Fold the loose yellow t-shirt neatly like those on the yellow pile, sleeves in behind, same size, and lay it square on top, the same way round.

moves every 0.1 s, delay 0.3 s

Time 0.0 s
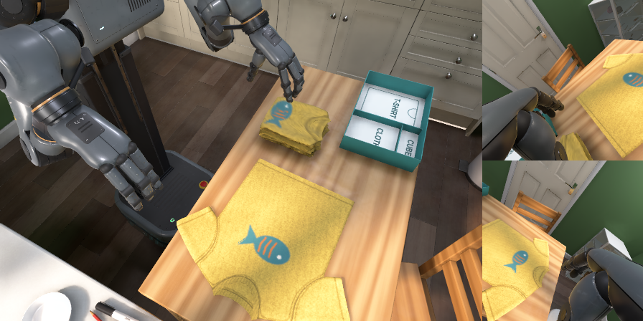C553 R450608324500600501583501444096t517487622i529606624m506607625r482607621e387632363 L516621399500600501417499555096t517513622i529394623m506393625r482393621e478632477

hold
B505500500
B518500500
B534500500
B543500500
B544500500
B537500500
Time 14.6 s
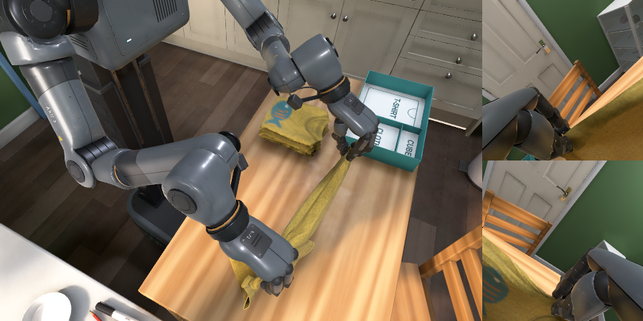C553 R512631290510599493581488443001t516533625i524550625m506551626r487548621e420629347 L558630355510599493418512556000t516463624i524448625m506449625r487453621e515618455

R500480495498503498500 L507480491498503498500t505468486
R500480495499503498500 L507480490498503498500
R500480496499503498500 L507480490498503498500
R501479496498503498500 L507480490498503498500
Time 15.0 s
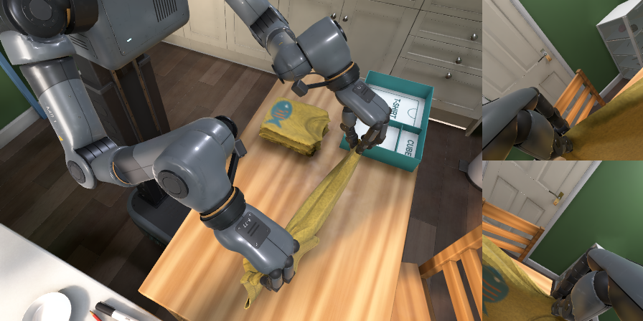C553 R512622289513599490579484441001t516533625i524550625m506551626r487548621e422627345 L560621352512599491421516559000t516463624i524448625m506449625r487453621e518614453

R501480496498503498500 L508480491498503497500
R501480496498503498500 L507480491498503497500
R500481495498503499500 L507480491498503498500
R500480495498503498500 L507480490498503498500
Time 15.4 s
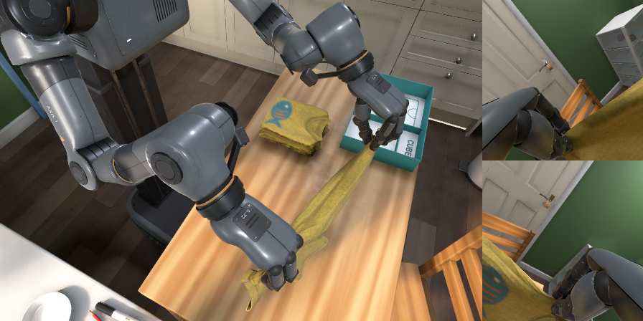C553 R513613287516598487575480438001t515533625i524550625m506551626r487548621e425625343 L563612348515598487424520562000t516463624i524448625m506448625r487453621e521610449

R500480496498503498500 L507480490498503498500
R500482497498503498500 L507481492498503498500
R500488498 L504488496
hold
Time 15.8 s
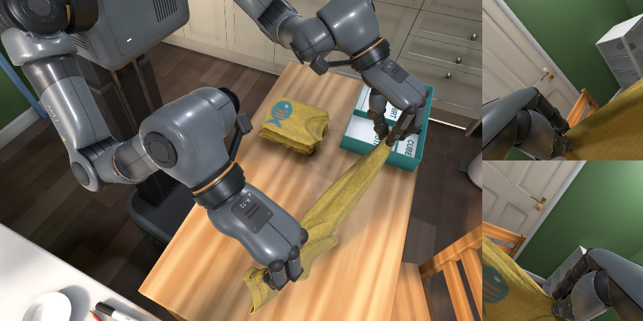C553 R513604285518597484572476435001t515533625i524550625m506551626r487548621e428623341 L566603343518597484428524565000t516463624i524448625m506448625r487453621e523605446

L500500500
hold
hold
hold
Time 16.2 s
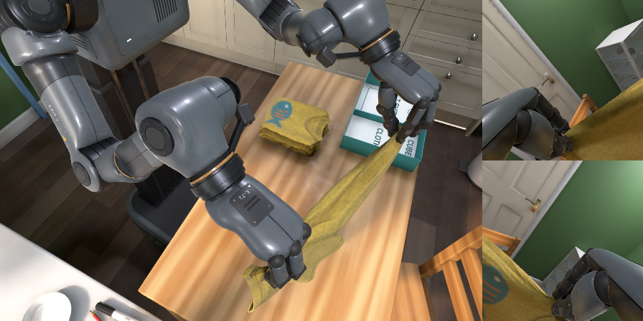C553 R513600284519597482570474434001t515533625i524550625m506551626r487548621e430621339 L568599341518597482430526566000t516463624i524448625m506448625r487453621e524602444

hold
hold
hold
hold
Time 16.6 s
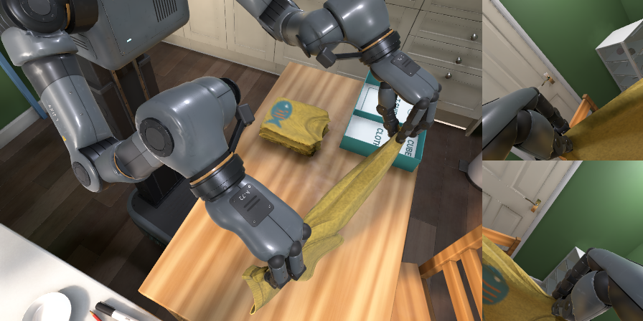C553 R513600284519597482570474434001t515533625i524550625m506551626r487548621e430621339 L568599341519597482430526566000t516463624i524448625m506448625r487453621e524602444

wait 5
B501500500
B502500500
B504500500
B506500500
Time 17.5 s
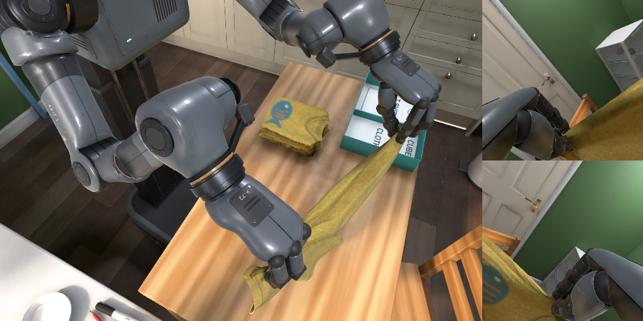C553 R513600284519597482570474434001t515533625i524550625m506551626r487548621e430621339 L568599341519597482430526566000t516463624i524448625m506448625r487453621e524602444

L501500500 B507500500
B508500500
B509500500
B509500500
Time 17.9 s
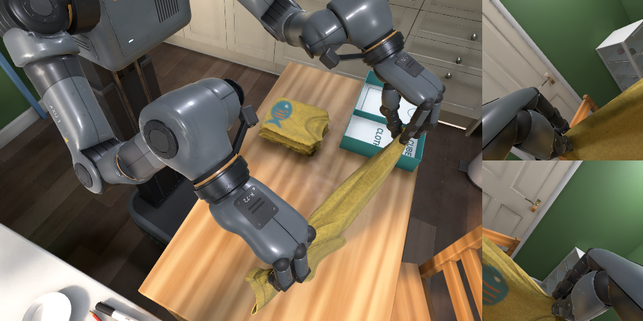C553 R515600283519597482570474434001t515533625i524550625m506551626r487548621e431621339 L570599340519597482430526566000t516463624i524448625m506448625r487453621e525602443

B510500500
B510500500
B510500500
B510500500
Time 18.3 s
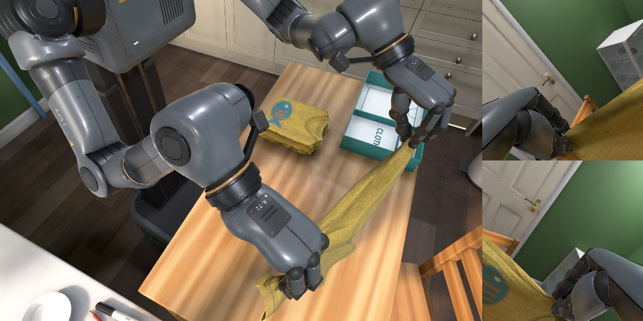C553 R518600281519597482570474434001t515533625i524550625m506551626r487548621e434621336 L573599338519597482430526566000t516463624i524448625m506448625r487453621e528602441

B510500500
B509500501
B507500501
B506500500
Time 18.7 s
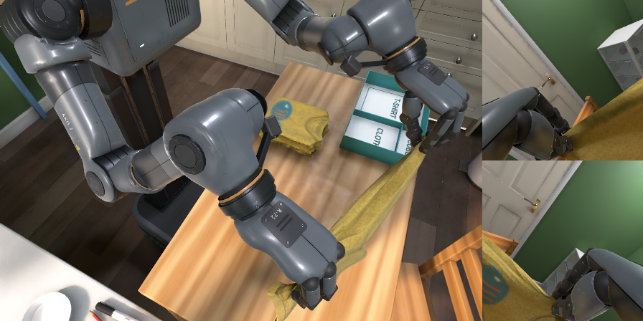C553 R522600278519597482570474434001t515533625i524550625m506551626r487548621e438621334 L577599336519597482430526566000t516463624i524448625m506448625r487453621e532602438

B505500500
B503500500
B502500500
hold
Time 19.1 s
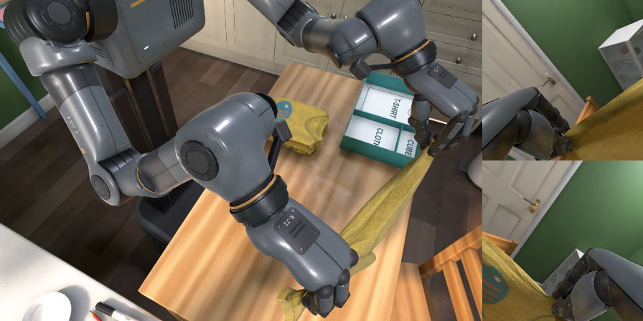C553 R525600277519597482570474434001t515533625i524550625m506551626r487548621e441621332 L579599334519597482430526566000t516463624i524448625m506448625r487453621e535602437

hold
hold
hold
hold
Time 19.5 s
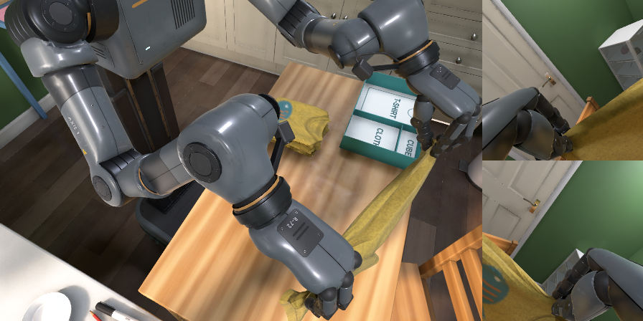C553 R525600276519597482570474434001t515533625i524550625m506551626r487548621e442621332 L580599334519597482430526566000t516463624i524448625m506448625r487453621e536602436

hold
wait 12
R501500493499502499500 L504500489499502499500
R501501486497504498500 L508501478497504498500
R501502483497505497500 L510502474497505497500
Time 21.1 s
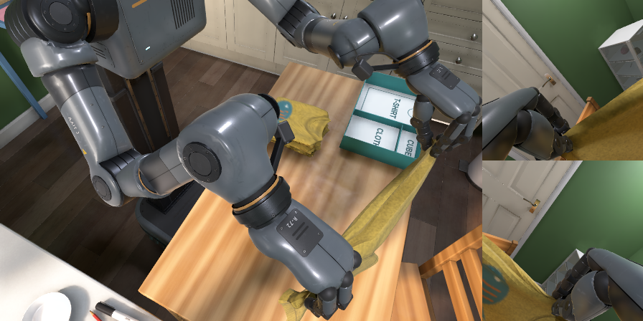C553 R525600276519597482570474434001t515533625i524550625m506551626r487548621e442621332 L580599334519597482430526566000t516463624i524448625m506448625r487453621e536602436

R501502483497505497500 L509502474497505497500
R502501484497504497500 L509501475497505497500
R502500484497504497500 L509501475496505497500
R501501484497505497500 L509501474496505497500
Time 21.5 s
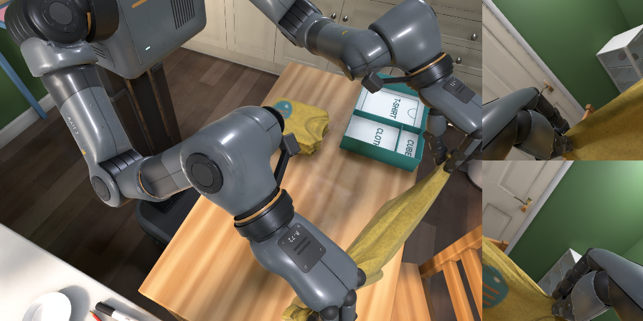C553 R526601270521595478565470431001t515533624i524550625m506551626r487548621e441621331 L584600325520595478434530569000t516463624i524448625m506448625r487453621e535600432

R500502486497505497500 L509502477497504497500e499486488
R497506498498504499500 L504506489498504498500e503493499
R494510511500503500500 L500509503499503499500
R492511518501503500500 L498511511500503500500
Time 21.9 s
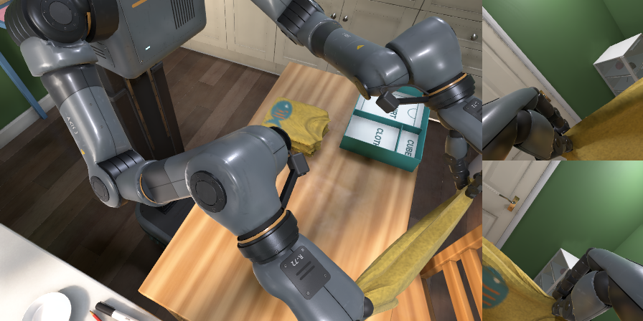C553 R527601263523593472559464428001t515533624i524550625m506551626r487548621e441620331 L588600313522594472441535572000t516463624i524448625m506448625r487453621e534594426

R492510518501503501500 L497511513500503501500
R492511517501503501500 L497511512501503501500
R492512516501503501500 L497512510501503500500
R492513516501503501500 L497512509501503501500
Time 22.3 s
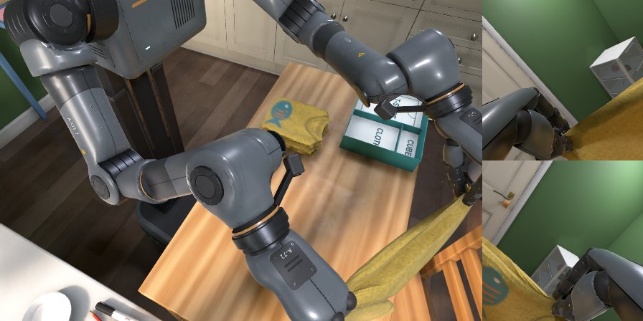C553 R524605267522593471555464425001t515533624i524550625m506551626r487548621e439624334 L588604314522593471445536575000t516463624i524448625m506448625r487453621e535594427

R492512516501503501500 L498512510501503501500
R492513518501503501500 L497513512501503501500
R491515519501503501500 L495516513501502501500
R490517519501503501500 L495516512501502500500
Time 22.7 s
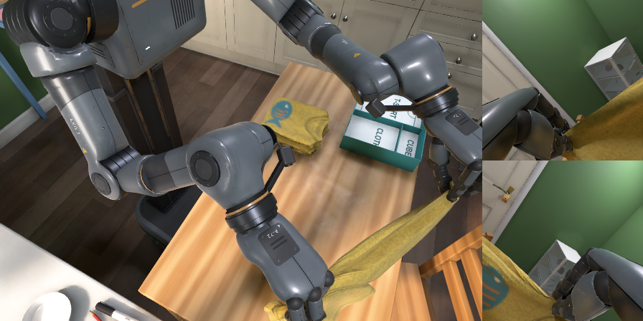C553 R521611274520594471552465422001t515533624i524550625m506551626r487548621e436628339 L586610318519594471448535578000t516463624i524448625m506448625r487453621e536599432

R490517518501503501500 L495516512501503500500
R491517518502503500500 L495516512501503501500
R491517519502502500500 L495517512501503501500
R491516519501502501500e482505507 L495517512501503501500
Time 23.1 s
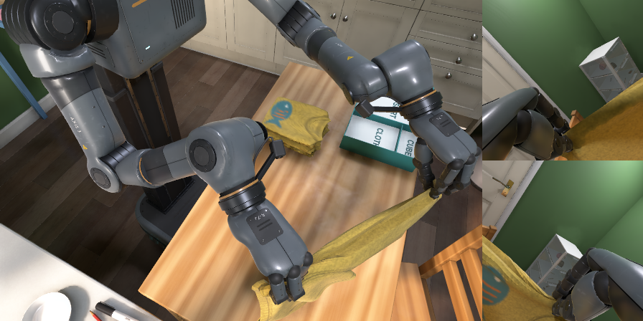C553 R517618283517594471549467419001t515533624i524550625m506551626r487548621e431632346 L584617324518594472451533580000t516463624i524448625m506448625r487453621e536604438

R491516518501503501500e478503500 L495517513501503501500
R491518517502503501500e481503504 L495517513502502500500
R491518516 L494517513502502500500
R492518516502501501500 L494518514502501501500
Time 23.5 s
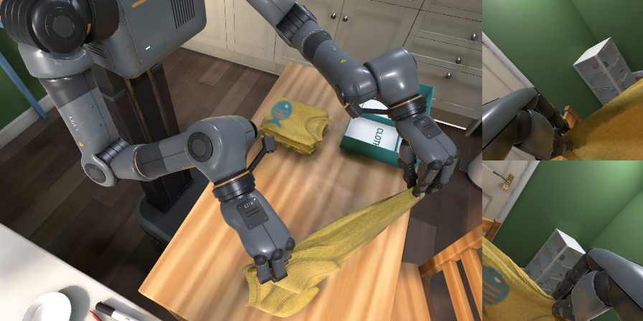C553 R513625291516595472546468417001t515533624i524549625m506551626r487548621e424635352 L582624329515595472454531583000t516463624i524448625m506448625r487453621e535608444

R492517517502501501500 L494517515501501501500
R492517517502501501500 L494517514501501501500
R492518516502501501500 L494518514502501501500
R492518516502501501500 L494518514502501501500
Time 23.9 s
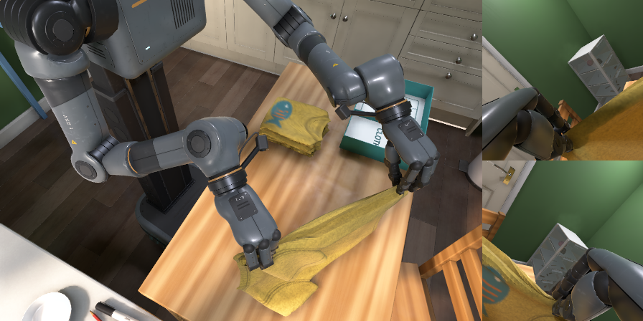C553 R509633298514596474544471415000t515533624i524549625m506551626r487548621e417637356 L579632335514596474455529585000t516463624i524448625m506448625r487453621e534612450

R492516515501501501500 L494516513502501501500
R495509509 L496509508501501500500
R498503503
hold
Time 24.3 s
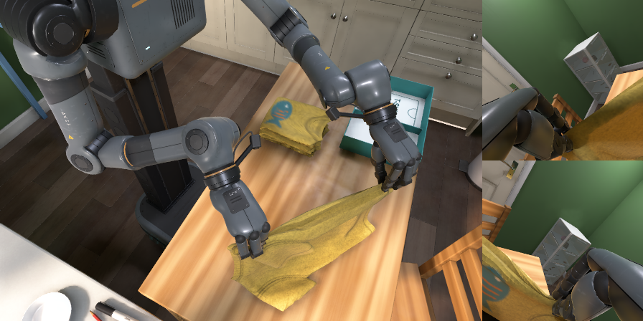C553 R505641305512596476543473414000t515533624i524549625m506551626r487548621e411638362 L576640341512596476456526586000t516463624i524448625m506448625r487453621e531616456

L501500499
hold
hold
hold
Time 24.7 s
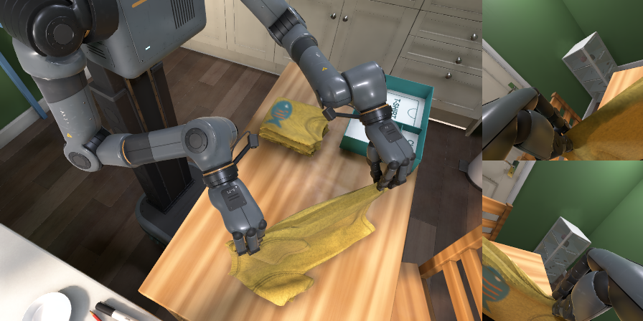C553 R504642307512596476543474414000t515533624i524549625m506551626r487548621e409638364 L575641342512597477457526586000t516463624i524448625m506448625r487453621e531617458

hold
hold
hold
hold
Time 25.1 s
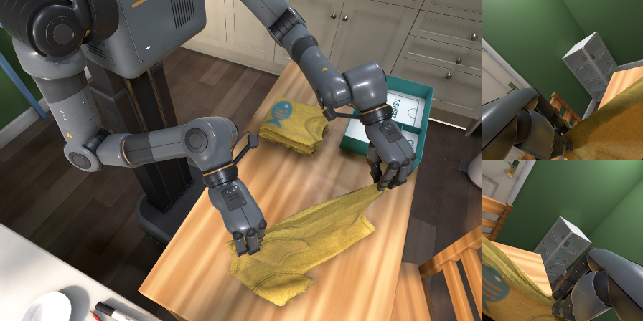C553 R504642307512596476543474414000t515533624i524549625m506551626r487548621e409638364 L575641342512597477457526586000t516463624i524448625m506448625r487453621e531617458

hold
hold
hold
hold
hold
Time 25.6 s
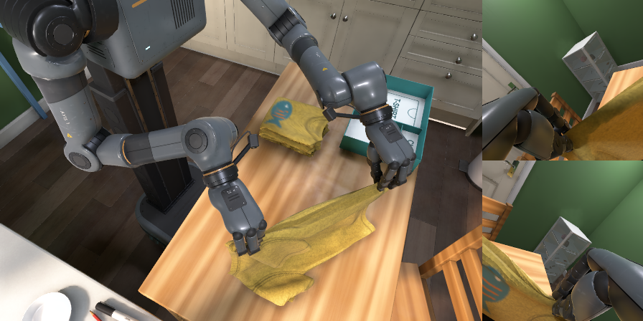C553 R504642307512596476543474414000t515533624i524549625m506551626r487548621e409638364 L575641342512597477457526586000t516463624i524448625m506448625r487453621e531617458

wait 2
R496508507 L497508507
R493516514 L493516515
R492518518 L492519518499500500500
R492517518499500499500 L492518518
R492519517 L492519517499500499500
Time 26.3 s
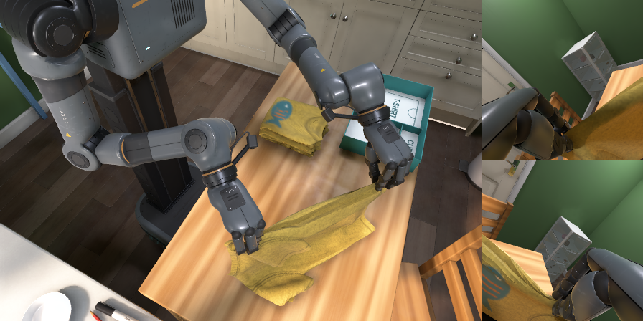C553 R503645309512596477543474414000t515533624i524549625m506551626r487548621e408638365 L574644344512597477457526587000t516463624i524448625m506448625r487453621e530617459

R492519515499500500500 L492519516
R492519515e483496508 L493519516
R492519517e483496508 L493518517499500500500
R491519517499500499500e484496510 L492519518
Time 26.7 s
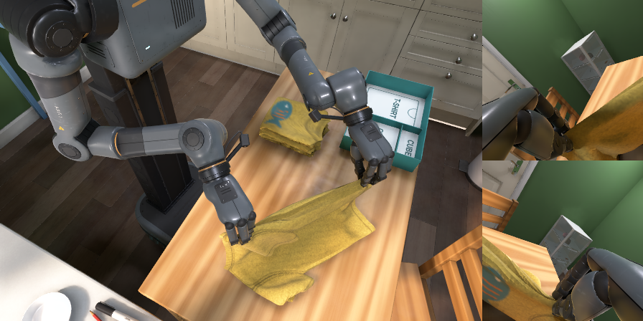C553 R500653316513596475543472414000t514533624i524549625m506551626r487548621e400638371 L571652351512596475457528586000t516463624i524448625m506448625r487453621e525622467

R492518516e486496510 L492518517499500499500
R493517515e488496508 L493517515
R493516513 L494516513
R494516512 L494516513
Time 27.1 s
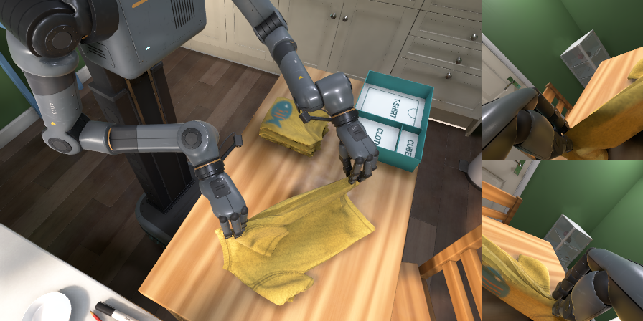C553 R496661323513596474543471414000t514533624i524549625m506551626r487548621e393636375 L567660359513596474457529586000t516463624i524448625m506448625r487453621e520625475

R494515512499500500500 L494515513
R493515513 L494515513
R494515513 L494515513499500500500
R494515512 L495515513
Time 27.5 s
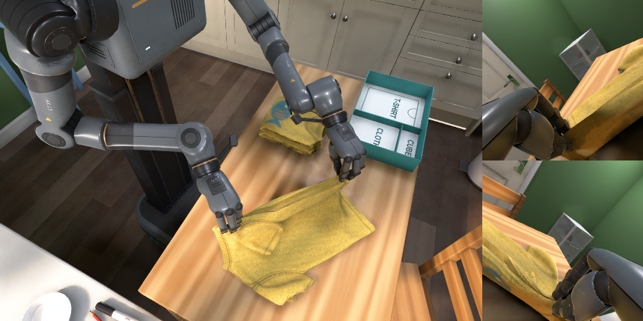C553 R493668329514595474543470415000t514533624i524549625m506551626r487548621e388634378 L564667365513596474457529586000t516463624i524448625m506448625r487453621e515628481

R494515512 L495515513
R494515513 L494516513500500499500
R494514512 L494514512
R496509507 L496509507
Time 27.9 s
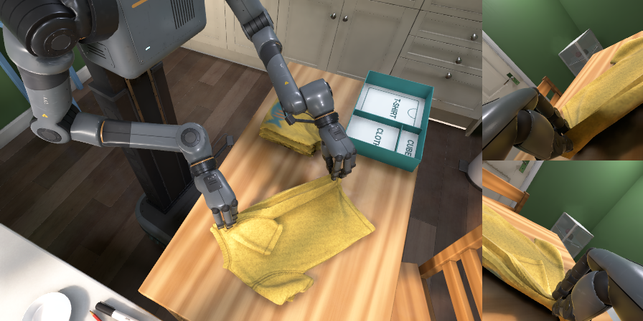C553 R491675335514595473543470415000t514533624i524549625m506551626r487548621e385633381 L561674370513595473457530585000t516463624i524448625m506448625r487453621e510629485

R498503502500500499500 L499503503
hold
hold
R500500500t506534486 Lt504469486i498520491
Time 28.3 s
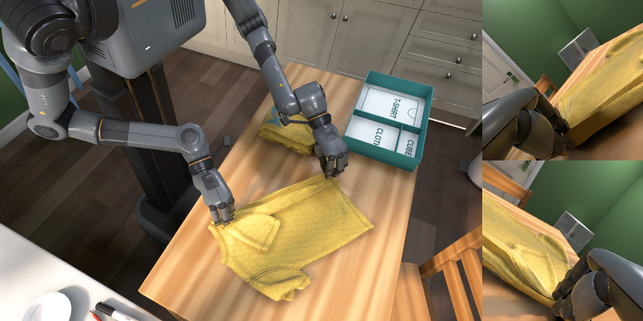C553 R489680339514595473543469415000t514533624i524549625m506551626r487548621e383631383 L559679374514595472458531585000t516463624i524448625m506448625r487453621e506630488

Rt505523491i499493497m500496496r499506501 Lt503480491i499511495m500502497r499493500
Rt503503498i501510501m500514501r499515501 Lt501501498i501493500m500489500r498479502
Rt502489499i502520501m500517499r498525501 Lt500515499i502483500m500485500r498479500
Rt502483500i502521499m500518498r499516499 Lt500519500i502480499m500481500
Rr499507498 Lt500517501i502483499r499493498
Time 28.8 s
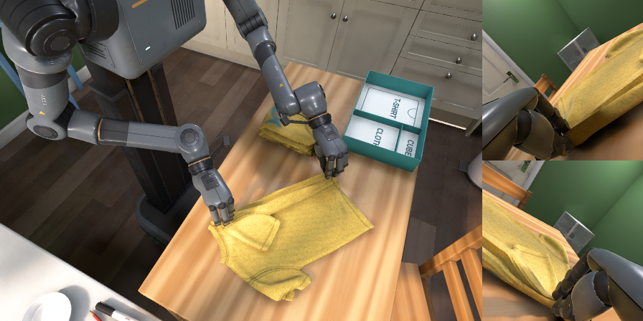C553 R489680339514595473542469415001t514533624i524550625m506552626r487549621e382631383 L559679374514595472458531585000t516463624i524447626m506448625r487452621e506630489

Rt500493500i501507499r500504499 Lt500507500i501493499r499494499
hold
hold
hold
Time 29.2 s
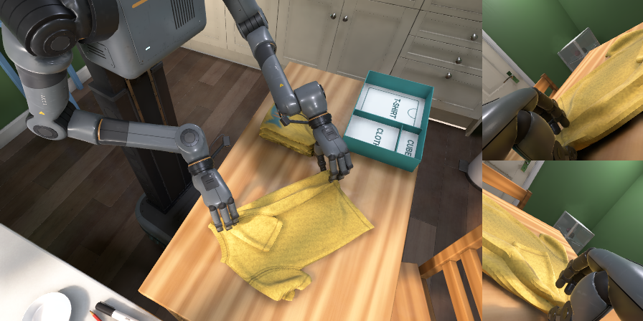C553 R488680339514595473542469415033t517522624i526571625m506571625r485570621e382631383 L560679374514595472458531585034t517478623i526428625m506429624r485431621e506630489

hold
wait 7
R499494501500500501500 L499494501
R499489503501500501500 L499489502501500501500
R498487504 L499487503e509493507
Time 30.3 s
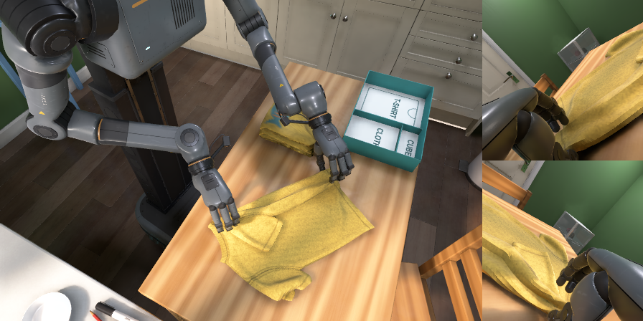C553 R489680339514595473542469415037t517520623i526573624m506573624r485573621e382631383 L560679374514595472458531585037t517480623i526426624m506426624r485426621e506630489

R498487503501501501500 L498487503501500501500e509493507
R498487502501500501500 L498487503502500501500e506494506
R498486502502500501500 L499486503502500501500
R499483499503500502500 L501481499503500501500
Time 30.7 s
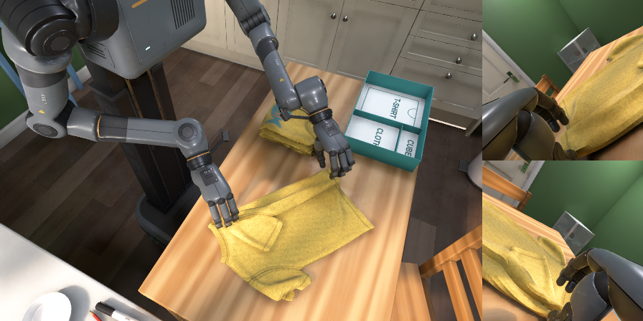C553 R488675340513596474543470414037t517520623i526573624m506573624r485573621e382631384 L559674375513596474457530585037t517480623i526426624m506426624r485426621e508628490

R502478496505500502500e507504498 L502477496505500502500
R503475494505500502500e509506489 L503475494505500503500
R503475494505500503500e510507484 L503475494505500503500
R502475495506500503500e514507488 L503474494506501503500
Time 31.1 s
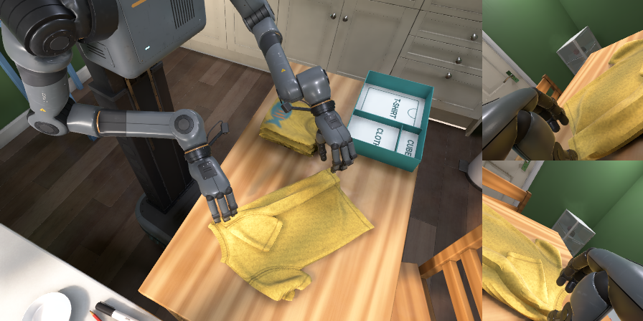C553 R487668340511597477543475413037t517520623i526573624m506573624r485573621e382631385 L559667376511597477457525587037t517480623i526426624m506426624r485426621e511626492

R502474495506500503500e516507493 L502474494506501503500
R502474495505500503500e518507488 L502474494505500503500
R502475495505500503500e518507482 L503475495505500502500
R502476495505500503500e521507483 L503475494505500502500
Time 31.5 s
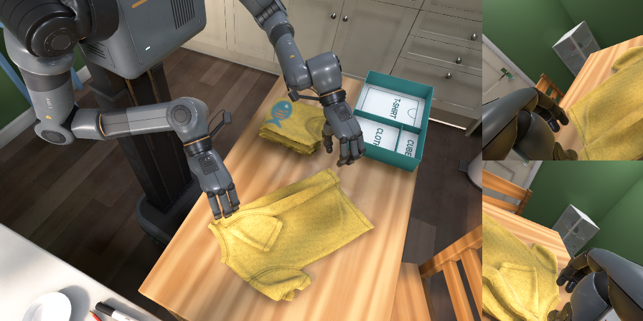C553 R489657338508599486544484412037t517520623i526573624m506573624r485573621e387633381 L560656374507599486456516589037t517480623i526426624m506426624r485426621e520621489

R502477495505500502500e521506484 L502476494505500503500
R502485497503500501500e514504489 L501485497503500502500
R501495499501500501500e506501495 L501495499
L500499501
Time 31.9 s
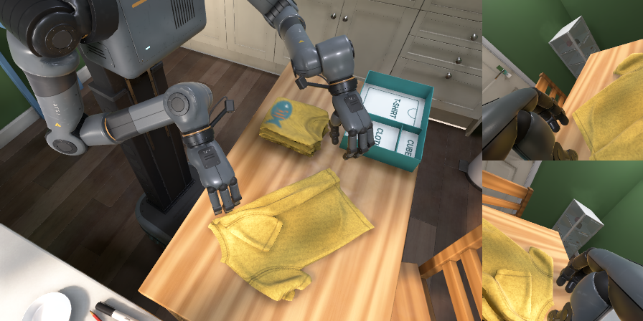C553 R490646336503600493544493411037t517520623i526573624m506573624r485573621e395636375 L561645372503600493456508589037t517480623i526426624m506426624r485426621e527617484

hold
R500501500500499500500t500503500i500498500m500498500r500498500 L500501500t500497500i500502500m500502500r500502500
R505507499500496500500t500504500i500499500m500499500 L500508499501500500500t500495500i500504500m500504500r500504500
R510514497500492500500t500510499i500496500m500498500 L499515500r500504500
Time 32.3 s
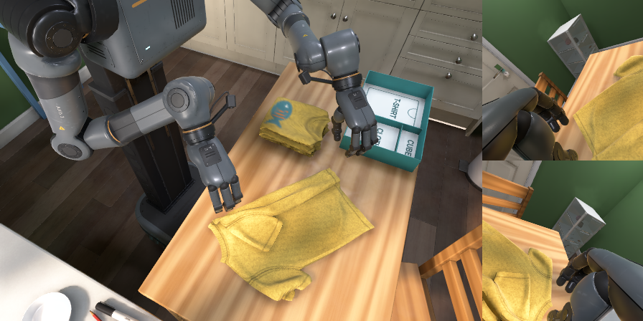C553 R490644336502600495544495410037t517520623i526573624m506573624r485573621e398637372 L561643371502600495456505590037t517480623i526426624m506426624r485426621e530615481

R514520496501488501500t500501500i500500501m500500501 L498520500t500496500i500504500m500504500r500504500
R517523496501486501500t500505499i500497500m500498500 L497524500501500501500t500497500i500504500m500504500r500504500
R519525496501485501500t500497501i500499500m500499500 L498527501i500501500m500500501
R520527495501484500500i500499500 L498528500501500500500t501490498i500505499m500502499
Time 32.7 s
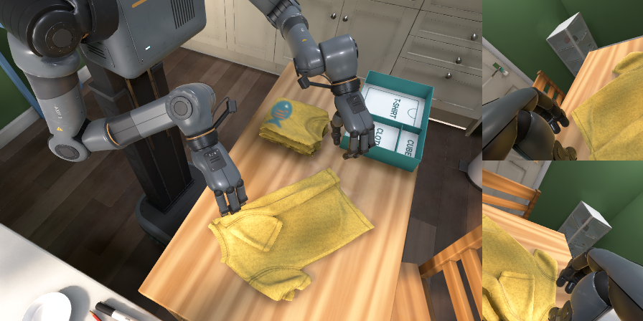C553 R493648335502600496552495415029t517526623i526571624m506572624r485571621e397637370 L561647371502600496456505590029t517476623i526430624m506430624r485430621e529616481

R520528495500483500500i500501500 L497529500501500500500t500501500i500499500m500500501
R520528495500483501500 L497529501501500501500t500495499i500504500m500503500
R519526496501484500500 L497527500501500501500t499504502i500499501m500501501
R518524496501485500500 L497525500501500500500t500498500i500501500m500501499
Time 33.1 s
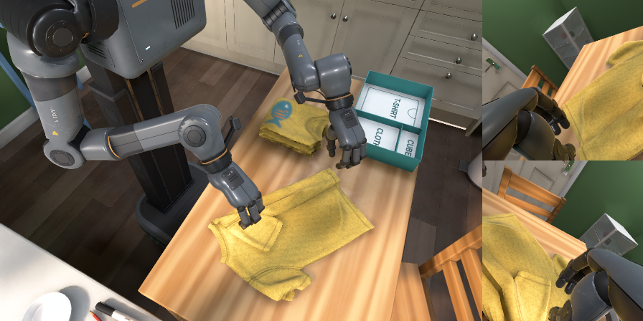C553 R501659333501600498570498429030t517524624i526570625m506571625r485571621e397636365 L560659371501600498456503590020t517470622i525434624m506433624r486433621e526619481

R516521497501487500500 L498522501501500500500t500503501i500499500m500499500
R513517497501490500500 L498518501
R507510499500494500500 L499509500
L499502500500500500500
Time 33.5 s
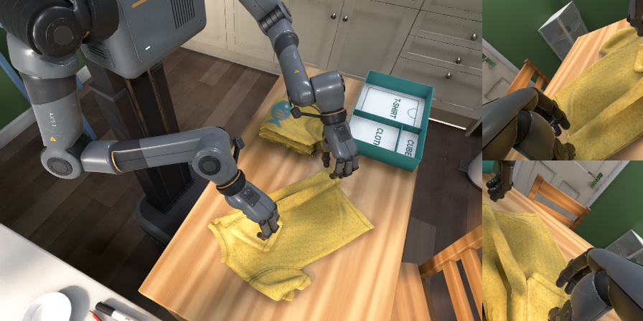C553 R509670331500600499585500447031t517523624i526571625m506571625r485571621e400635357 L559670372500600499456501590020t517471623i525434624m506434624r486433621e523622480

hold
hold
R500505500 L501505500
R500511500 L501510500
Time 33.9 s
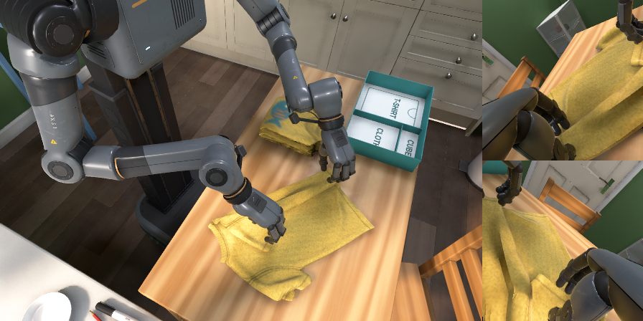C553 R512674331500600500589500454031t517523624i526571625m506571625r485571621e402635354 L558674372500600500456500590023t517473624i525434624m506433625r486433621e522623480

R500513500 L500512500
R500511500 L499510500
R500507500 L499506500
hold
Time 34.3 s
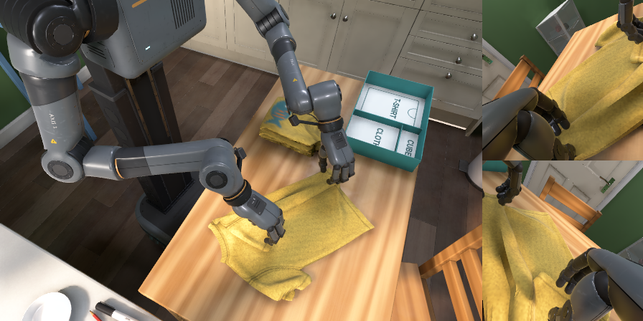C553 R512677331500600500589500453031t517523624i526571625m506571625r485571621e401635354 L558677372500600500456500590023t517473624i525434624m506433625r486433621e521623479

hold
hold
R500501500 L500502500
R500503500 L500503500
R500505500 L500504500
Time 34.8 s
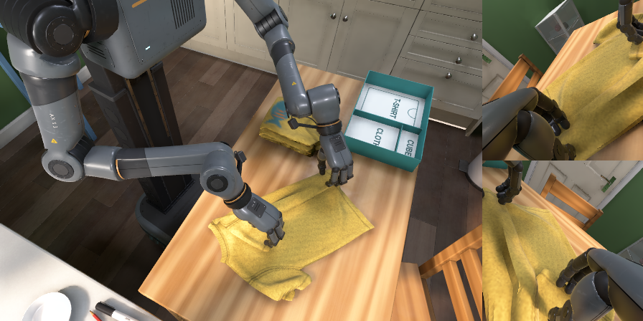C553 R512680331500600500588500453031t517523624i526571625m506571625r485571621e401635355 L558679372500600500456500590023t517473624i525434624m506433625r486433621e521624479

R500505500 L500504500
hold
hold
hold
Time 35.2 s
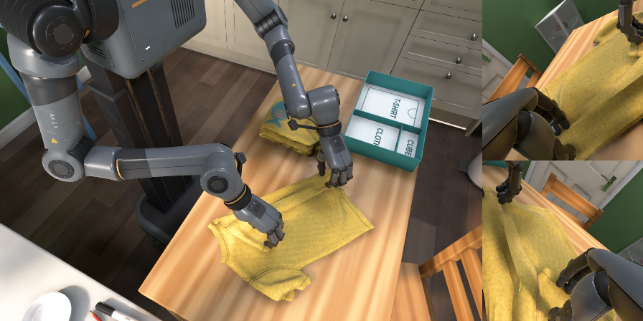C553 R512681331500600500588500453031t517523624i526571625m506571625r485571621e401635355 L558680372500600500456500590023t517473624i525434624m506433625r486433621e520624479

R500501500
R500502500
Lm500501500
L500501500i500499501
hold
Rt500499499
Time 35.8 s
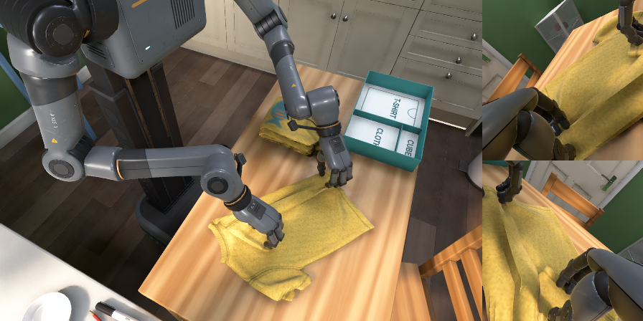C553 R512682331500600500588500453031t517523624i526571625m506571625r485571621e401635355 L558680372500600500456500590023t517473624i525434624m506433625r486433621e520624479

Lm500499500
Rt500504500i500497500m500497500r500497500 Lt500497500i500504500m500503500r500502500
Ri500495500m500495500r500495500 Lt500495500i499507499m500505500r500504500
Rm500495500r500495500 Lt500495500i499507499
Rt500505500i499495500m500495500r500495500 Lt500495500i499506500m500505500r500504500
Rt500505500i499495500m500495500r500495500 Lt500495500i500505500m500505500r500504500
Rt500505500i499495500m500495500r500495500 Lt500495500i500505500m500505500r500504500
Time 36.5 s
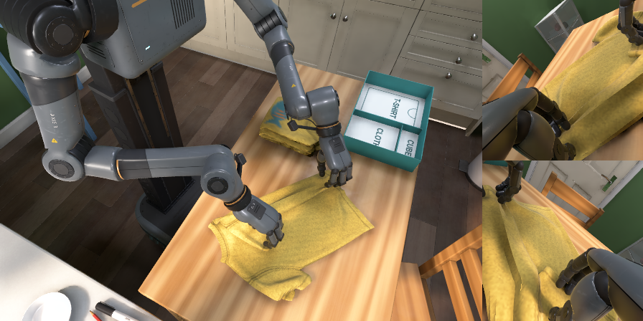C553 R512682331500600500588500453027t517525624i525568625m506568625r485569621e401635355 L558681372500600500456500590017t517470624i525437625m506437624r486435621e520624479

Rt500505500i499494500m500495500r500495500 Lt500495500i499506500m500505500r500504500
Rt500506500i499494500m500495500r500495500 Lt500495500i500505500m500505500r500504500
Rt500506500i499494500m500495500r500495500 Lt500494500i499506500m500505500r500504500
Rt500506500i499493500m500494500r500494500 Lt500493500i499507499m500506500r500504500
